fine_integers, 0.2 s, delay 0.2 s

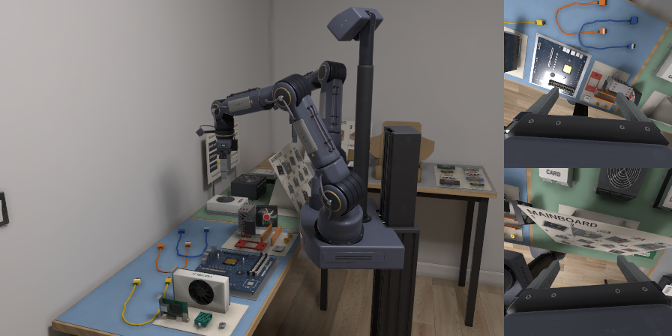R 183 -568 331, 0 0 -100, 0 -100 0, 110. L 445 -34 318, 0 0 -100, 0 -100 0, 110. Base. Camera 251 1492 748, 6 -96 -26, -100 -6 -2
18329,-56828,33114,-31389,-4,38,11000,44514,-3416,31846,-31390,-3,39,11000,0,0,0

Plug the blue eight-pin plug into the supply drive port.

18264,-56745,33177,-31405,1,15,11000,44455,-3338,31882,-31406,1,15,11000,-840,-7759,-129
